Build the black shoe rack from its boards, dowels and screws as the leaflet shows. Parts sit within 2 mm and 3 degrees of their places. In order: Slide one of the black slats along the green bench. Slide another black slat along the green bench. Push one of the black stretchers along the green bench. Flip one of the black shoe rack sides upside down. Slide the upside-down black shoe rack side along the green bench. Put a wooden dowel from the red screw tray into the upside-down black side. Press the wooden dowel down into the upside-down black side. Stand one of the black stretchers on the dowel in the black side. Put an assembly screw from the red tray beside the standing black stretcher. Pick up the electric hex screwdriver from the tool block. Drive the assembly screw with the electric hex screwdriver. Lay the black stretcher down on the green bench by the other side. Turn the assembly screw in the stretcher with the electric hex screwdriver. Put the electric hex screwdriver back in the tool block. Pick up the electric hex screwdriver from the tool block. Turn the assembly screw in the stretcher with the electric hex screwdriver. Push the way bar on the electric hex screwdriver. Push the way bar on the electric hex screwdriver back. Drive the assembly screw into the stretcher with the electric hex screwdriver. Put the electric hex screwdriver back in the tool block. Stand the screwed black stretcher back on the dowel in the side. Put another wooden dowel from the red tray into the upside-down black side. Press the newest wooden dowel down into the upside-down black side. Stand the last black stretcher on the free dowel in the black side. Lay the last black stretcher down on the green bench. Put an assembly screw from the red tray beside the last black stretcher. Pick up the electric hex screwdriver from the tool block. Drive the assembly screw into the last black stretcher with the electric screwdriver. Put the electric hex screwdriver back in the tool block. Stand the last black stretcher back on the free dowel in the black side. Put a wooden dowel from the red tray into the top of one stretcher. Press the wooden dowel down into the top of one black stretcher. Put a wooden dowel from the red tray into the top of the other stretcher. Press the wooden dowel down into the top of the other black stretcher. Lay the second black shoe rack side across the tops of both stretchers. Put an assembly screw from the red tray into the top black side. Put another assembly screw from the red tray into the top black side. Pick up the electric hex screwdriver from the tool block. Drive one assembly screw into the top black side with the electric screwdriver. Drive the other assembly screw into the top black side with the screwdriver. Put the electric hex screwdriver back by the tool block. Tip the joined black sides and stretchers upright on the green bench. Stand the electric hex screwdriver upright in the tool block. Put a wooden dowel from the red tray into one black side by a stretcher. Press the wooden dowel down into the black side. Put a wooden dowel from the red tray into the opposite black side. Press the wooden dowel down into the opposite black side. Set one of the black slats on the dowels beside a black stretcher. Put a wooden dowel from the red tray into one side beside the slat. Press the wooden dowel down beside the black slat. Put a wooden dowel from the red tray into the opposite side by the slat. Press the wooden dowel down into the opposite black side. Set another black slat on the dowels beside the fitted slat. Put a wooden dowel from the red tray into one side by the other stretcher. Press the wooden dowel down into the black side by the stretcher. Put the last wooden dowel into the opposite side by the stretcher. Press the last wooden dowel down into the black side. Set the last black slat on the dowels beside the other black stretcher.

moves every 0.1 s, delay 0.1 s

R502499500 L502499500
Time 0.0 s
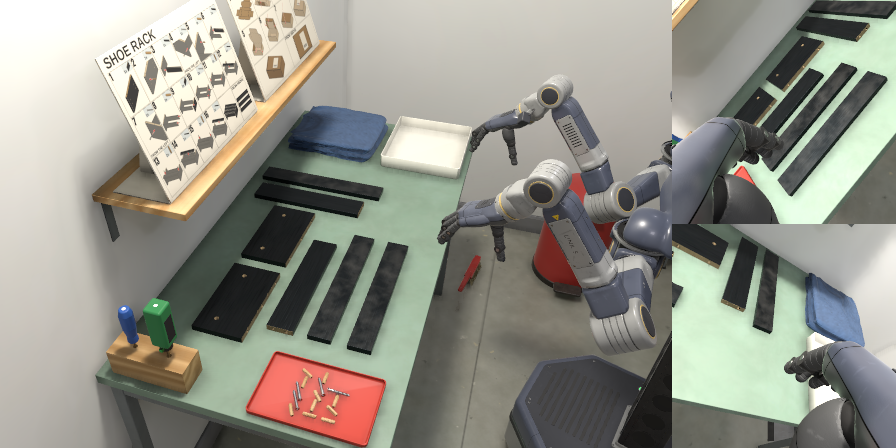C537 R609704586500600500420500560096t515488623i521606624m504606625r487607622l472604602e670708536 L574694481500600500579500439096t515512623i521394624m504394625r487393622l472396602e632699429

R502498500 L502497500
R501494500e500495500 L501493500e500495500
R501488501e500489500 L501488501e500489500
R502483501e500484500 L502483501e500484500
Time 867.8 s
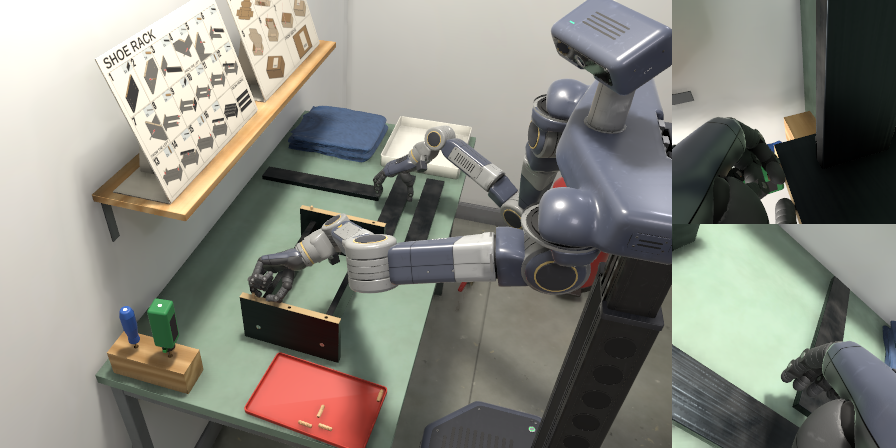C537 R548755612500600500405500531080t515499624i521594625m504595625r487595622l472596607e625727556 L460738485459554426588501452005t516468606i518440606m506457574r490460566l478461560e518672443

L503520500t503502501i499495504
hold
L503520500t504502501i499494504
Li499493505
Lt504502502
Lt505502502i499492506
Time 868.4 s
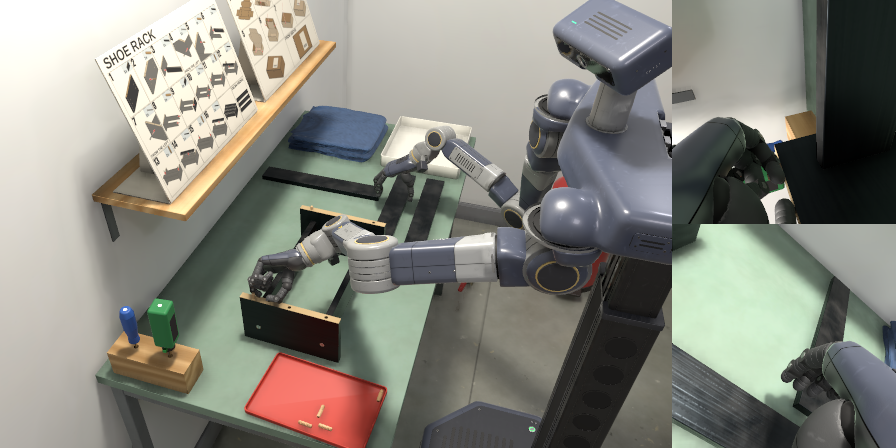C537 R548755612500600500405500531080t515499624i521594625m504595625r487595622l472596607e625727556 L460738485459554426588502453005t516468605i518440605m506457574r490460566l478461560e518673443

L503517500499501496500i498492506
L503513500i498491506
L502506499t505502502i498491506
L502499498t505502502i498491506
L501492497t505502502
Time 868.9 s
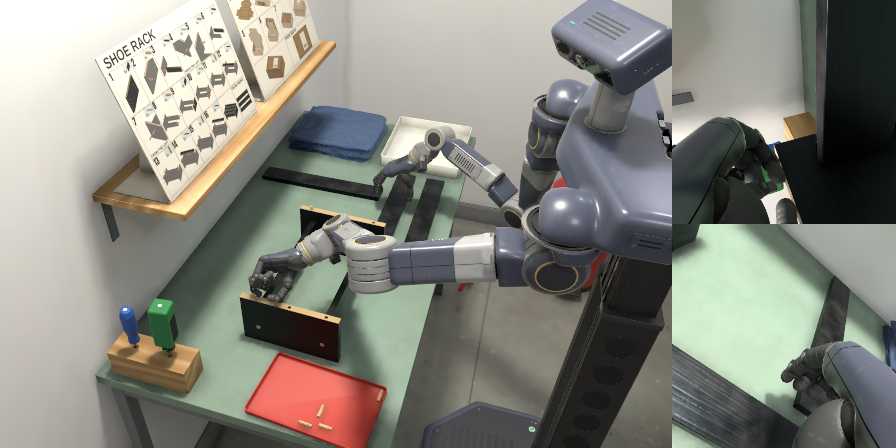C537 R548755612500600500405500531080t515499624i521594625m504595625r487595622l472596607e625728556 L461738486459555427588500452007t517468606i518437608m506457574r490460566l478461560e518672442

L500487496
L500486495t501501500i499496501
L501489495t497499499i500500499
L500493495t496498499i501505497
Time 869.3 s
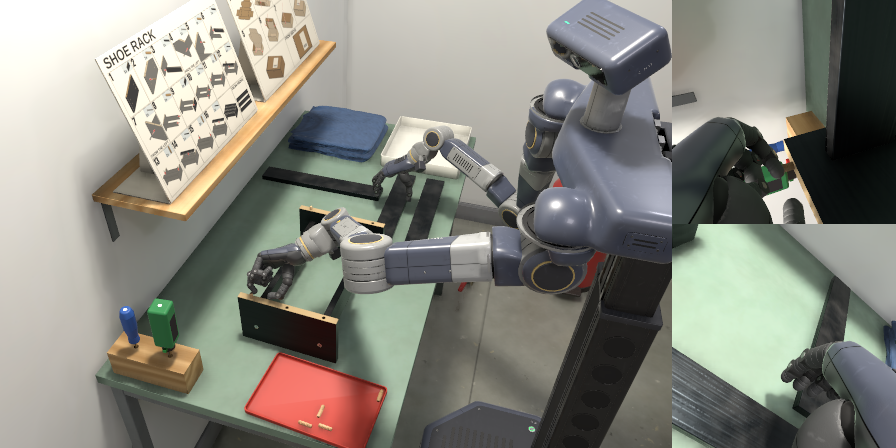C537 R547755612500600500405501531080t515499624i521594625m504595625r487595622l472596607e625728556 L461734485460555426587499451012t522471608i516430612m506457574r490460566l478461560e517670440

L498497494i501506496
L498500495t499499499i501505497
L499502496
hold
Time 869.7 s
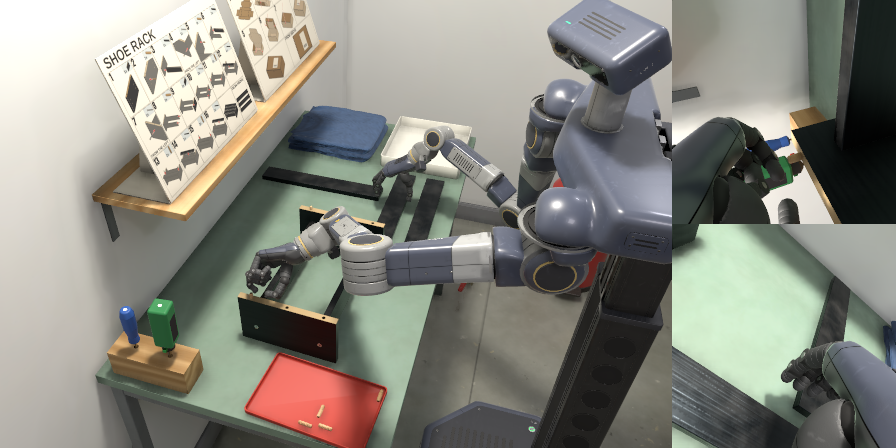C537 R547755612500600500405500531080t515499624i521594625m504595625r487595622l472596607e625728555 L460732483460554426588499452008t518469607i517436608m506457574r490460566l478461560e516668438

hold
hold
L500500501
L500500502
hold
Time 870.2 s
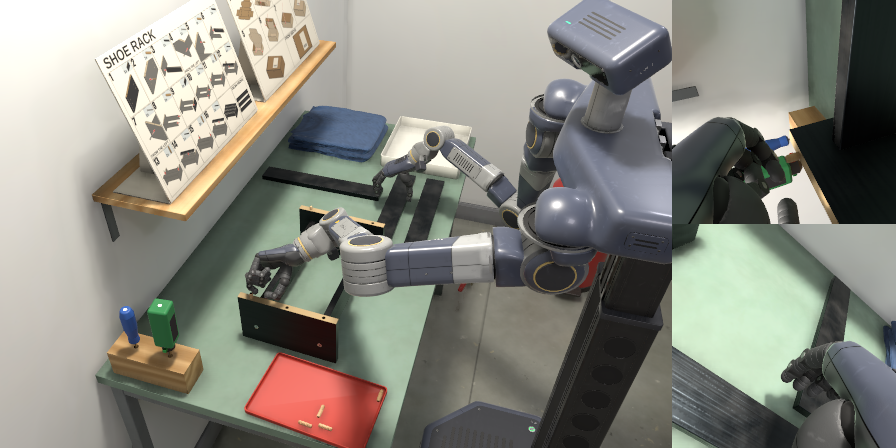C537 R547755612500600500405500531080t515499624i521594625m504595625r487595622l472596607e626728555 L460733483460554426588499452007t518469606i518437608m506457574r490460566l478461560e516669438

L501500500
hold
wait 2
L501502499
L501505499
